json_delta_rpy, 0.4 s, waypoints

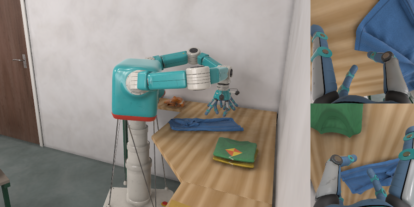R 461 -205 147, 0 -1 -100, -53 85 0, 35, tips 0 -24 123, 96 0 108, 0 24 123, -93 0 111. L 540 120 83, 0 -2 -100, 15 -99 2, 34, tips 0 24 123, 92 0 112, 0 -24 123, -96 0 108. Base. Camera 197 -1480 564, -6 96 -28, 100 6 0

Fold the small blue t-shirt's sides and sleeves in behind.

{"right": {"thumb": {"thumb_x": 0.0, "thumb_y": 0.2, "thumb_z": -0.1}, "index": {"index_x": -0.4, "index_y": 0.0, "index_z": 0.7}, "middle": {"middle_x": 0.0, "middle_y": 0.1, "middle_z": 0.0}, "ring": {"ring_x": -2.8, "ring_y": 0.0, "ring_z": -2.4}}, "left": {"position": {"x": -3.1, "y": -0.7, "z": -40.4}, "rotation": {"roll": -1.9, "pitch": -0.3, "yaw": 24.1}, "thumb": {"thumb_x": 0.0, "thumb_y": -0.3, "thumb_z": 0.0}, "index": {"index_x": 4.2, "index_y": 0.0, "index_z": -3.9}, "middle": {"middle_x": 0.0, "middle_y": 0.3, "middle_z": -0.1}, "ring": {"ring_x": 0.4, "ring_y": 0.0, "ring_z": 0.5}}, "base": {"forward": -0.2, "left": 0.0, "turn_left": 0.0}}
